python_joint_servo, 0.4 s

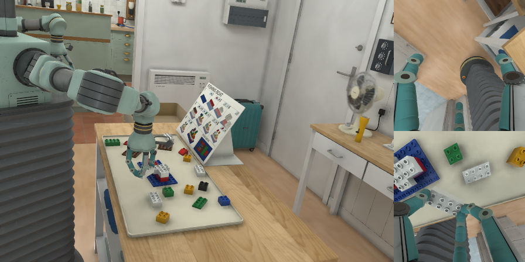R joints 59 104 -80 133 -123 84 -5, 229 -469 89, -1 0 -100, -98 -20 1, 40, tips 0 -67 146, 6 7 146, -5 6 146. L joints 105 71 -94 109 -124 122 -49, 417 407 230, 0 0 -100, 70 -71 0, 142, tips 0 82 147, 71 -41 147, -71 -41 147. Torso joints 362. Base. Camera -472 -1247 648, 73 58 -35, 65 -75 12
right.servo_j([1.034, 1.819, -1.394, 2.324, -2.140, 1.471, -0.083])
right.gripper.move(0.040)
right.move_thumb(0.000, -0.067, 0.146)
right.move_index(0.006, 0.007, 0.146)
right.move_middle(-0.005, 0.006, 0.146)
left.servo_j([1.832, 1.247, -1.633, 1.902, -2.161, 2.126, -0.858])
left.gripper.move(0.142)
left.move_thumb(0.000, 0.082, 0.147)
left.move_index(0.071, -0.041, 0.147)
left.move_middle(-0.071, -0.041, 0.147)
torso.move(0.362)
base.move(0.000, 0.000, 0.000)

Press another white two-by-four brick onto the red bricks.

right.servo_j([1.074, 1.570, -1.284, 2.280, -2.219, 1.699, 0.323])
right.gripper.move(0.039)
right.move_thumb(0.000, -0.032, 0.144)
right.move_index(-0.020, -0.014, 0.122)
right.move_middle(0.021, -0.014, 0.122)
left.servo_j([1.833, 1.250, -1.633, 1.905, -2.161, 2.127, -0.858])
